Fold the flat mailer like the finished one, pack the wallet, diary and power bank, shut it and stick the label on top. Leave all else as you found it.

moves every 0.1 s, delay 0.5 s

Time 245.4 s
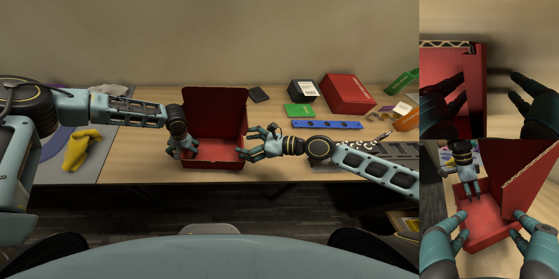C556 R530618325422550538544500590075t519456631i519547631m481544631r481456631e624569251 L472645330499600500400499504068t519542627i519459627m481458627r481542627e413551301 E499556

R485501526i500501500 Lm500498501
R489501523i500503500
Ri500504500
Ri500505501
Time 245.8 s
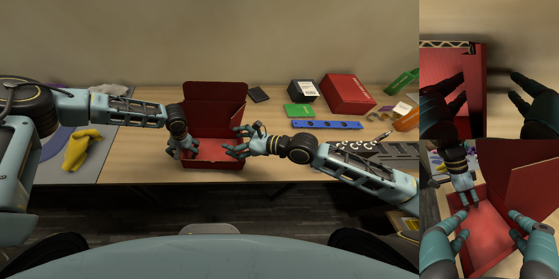C556 R520617329426549545552500585066t519456631i519538631m481544631r481456631e620579255 L472645330499600500400499504068t519542627i519458627m481458627r481542627e413551301 E499556

Ri500506501
R500500501i500507500
Ri500507500
Ri500507500
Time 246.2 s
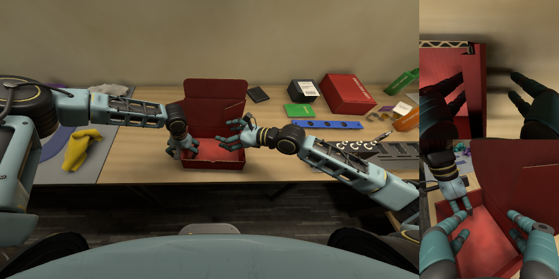C556 R515617336426549546553500585065t519456631i519538631m481544631r481456631e614587261 L472645330499600500400499504068t519542627i519458627m481458627r481542627e413551301 E499556

Ri500507500 Li500493502
R508501493i500507499 Lm500499501
R521501480
R536501473 L499501498t500511504i500479504m500485505r500512504
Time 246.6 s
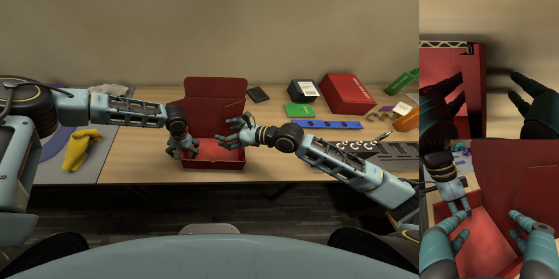C556 R515617337426549546553500585068t519456631i519540631m481544631r481456631e613587262 L472645330499600500400499504068t519542627i519458627m481458627r481542627e413551301 E499556

R549501475 L499485498t500523504i500466501m500470503r500524505
R552501485t500488500i500516499m500512500r500488500 L500469498t500520503i500469501m500470501r500521504
R549500493t500479500i500523499m500522500r500478500 L501455500t500513500i500484498m500483498r500514501e497474497
R545493498i500517500 L499448499i500501500m500499499
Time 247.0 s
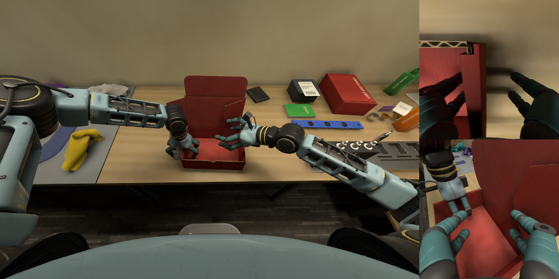C556 R516617336426549546553500585072t519456631i519545631m481544631r481456631e613587261 L472645330500600500400500504068t519542627i519458627m481458627r481542627e414551301 E499556

R544482503t500488499i500508500 L499447498i500506502m500504501
R546471508 L493451491500500500500i500505501m500504501
R547464512 L483458480499500498500
R548461512e501458487 L473464469499500497500
